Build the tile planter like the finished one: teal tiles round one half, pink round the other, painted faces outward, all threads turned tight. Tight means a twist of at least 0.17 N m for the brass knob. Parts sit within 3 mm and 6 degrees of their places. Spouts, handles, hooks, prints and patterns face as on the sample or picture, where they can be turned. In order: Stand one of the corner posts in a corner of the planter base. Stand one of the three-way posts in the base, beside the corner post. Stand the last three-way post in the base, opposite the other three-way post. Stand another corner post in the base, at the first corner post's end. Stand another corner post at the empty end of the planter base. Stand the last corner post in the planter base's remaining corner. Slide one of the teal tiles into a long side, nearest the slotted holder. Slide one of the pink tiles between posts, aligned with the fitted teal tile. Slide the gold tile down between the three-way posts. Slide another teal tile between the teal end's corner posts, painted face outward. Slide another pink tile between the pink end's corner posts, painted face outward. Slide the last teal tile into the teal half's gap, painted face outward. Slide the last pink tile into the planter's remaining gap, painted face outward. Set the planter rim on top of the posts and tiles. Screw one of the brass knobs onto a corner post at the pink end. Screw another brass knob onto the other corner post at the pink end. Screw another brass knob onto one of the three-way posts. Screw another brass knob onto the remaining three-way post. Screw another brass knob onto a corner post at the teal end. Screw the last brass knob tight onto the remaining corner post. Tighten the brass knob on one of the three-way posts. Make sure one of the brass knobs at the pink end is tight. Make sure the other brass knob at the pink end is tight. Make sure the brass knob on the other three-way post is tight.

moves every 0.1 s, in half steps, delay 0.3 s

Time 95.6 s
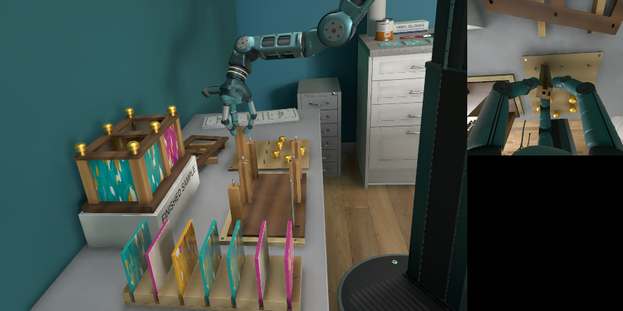C524 R492598530500600500569500572024t500479652i518511653m484509652e565531516

R519420428507490497500t500507497i490494495m509495495
R523422417507490497500t500508497i489493495m510494495
R524426415505490497500i488493494m511494494
R524432411505492497500m511494495
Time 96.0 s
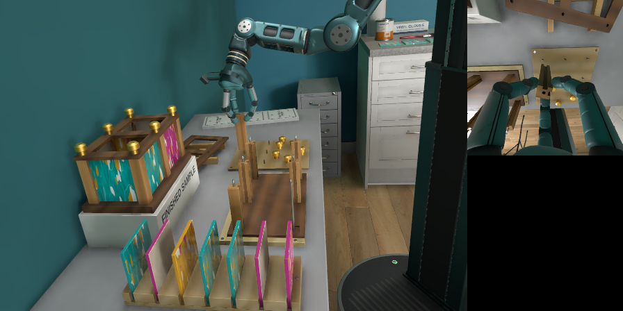C524 R494585522501600503566497575024t500479652i518511653m483510653e567533513

R525434409505492497500
R526442403502492498500
R524452401500492498500
R525464395498492500500
